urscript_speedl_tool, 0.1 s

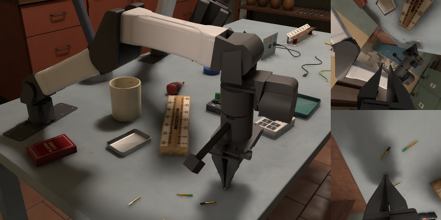R 115 428 520, 9 99 11, -85 2 53, 2. L 55 243 729, -36 39 -85, 89 40 -19, 17. Camera 441, 0 46 89, 100 0 0

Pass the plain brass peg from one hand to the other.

speedl(in_tool([0.000, 0.000, 0.000, 0.00, 0.00, 0.00]), a=5) # right
rq_move(255) # right
speedl(in_tool([0.000, 0.000, 0.000, 0.00, 0.00, 0.00]), a=5) # left
rq_move(197) # left
